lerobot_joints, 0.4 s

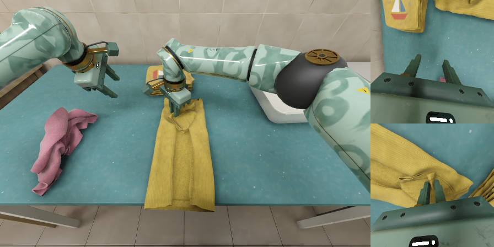R joints 112 -2 -103 60 -109 92 83, 618 40 36, 6 5 -100, 77 64 8, 13. L joints 95 49 -64 102 103 -102 -11, 637 237 136, 44 -14 -89, -90 -1 -44, 55. Torso joints 169. Base. Head 0 49. Camera 226 0 417, 66 0 -75, 0 -100 0
{"right_j1.pos": 111.5, "right_j2.pos": -1.7, "right_j3.pos": -102.6, "right_j4.pos": 59.6, "right_j5.pos": -108.7, "right_j6.pos": 91.7, "right_j7.pos": 83.5, "right_grip.pos": 12, "left_j1.pos": 95.2, "left_j2.pos": 48.8, "left_j3.pos": -63.5, "left_j4.pos": 101.8, "left_j5.pos": 103.1, "left_j6.pos": -102.4, "left_j7.pos": -11.0, "left_grip.pos": 50, "t1.pos": 169.2, "forward.pos": 0.0, "left.pos": 0.0, "turn_left.pos": 0.0, "pan.pos": 0.0, "tilt.pos": 48.7}

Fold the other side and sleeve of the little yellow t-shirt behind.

{"right_j1.pos": 110.7, "right_j2.pos": 0.7, "right_j3.pos": -100.7, "right_j4.pos": 63.7, "right_j5.pos": -111.1, "right_j6.pos": 85.8, "right_j7.pos": 88.5, "right_grip.pos": 38, "left_j1.pos": 95.2, "left_j2.pos": 48.8, "left_j3.pos": -63.5, "left_j4.pos": 101.8, "left_j5.pos": 103.1, "left_j6.pos": -102.4, "left_j7.pos": -11.0, "left_grip.pos": 50, "t1.pos": 169.2, "forward.pos": 0.2, "left.pos": 0.0, "turn_left.pos": 0.0, "pan.pos": -0.1, "tilt.pos": 48.8}
